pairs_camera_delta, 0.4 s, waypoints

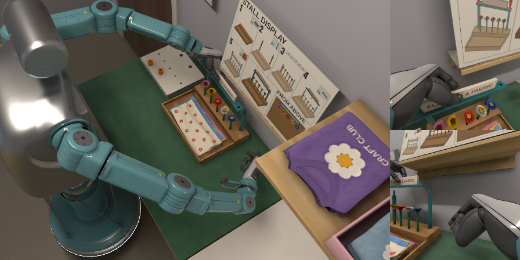R 201 90 1447, -15 -43 89, 76 -62 -17, 0, tips 21 44 80, 18 47 124, 6 44 75. L 95 -204 1463, 29 84 47, -85 45 -28, 3, tips 15 -36 125, 22 -54 126, 4 -55 125. Base. Camera 1399, 2 -51 -86

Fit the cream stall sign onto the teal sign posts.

R: thumb thumb_x=+0 thumb_y=+0 thumb_z=+0 index index_x=+0 index_y=+0 index_z=+0 middle middle_x=+0 middle_y=+0 middle_z=+0 | L: position x=+8 y=-2 z=+2 rotation rx=-0.5 ry=-0.6 rz=-0.8 grip=-3 thumb thumb_x=+2 thumb_y=-17 thumb_z=-6 index index_x=-1 index_y=+11 index_z=-5 middle middle_x=+0 middle_y=+4 middle_z=-2 | base forward=+0 left=+0 turn_left=+0.0
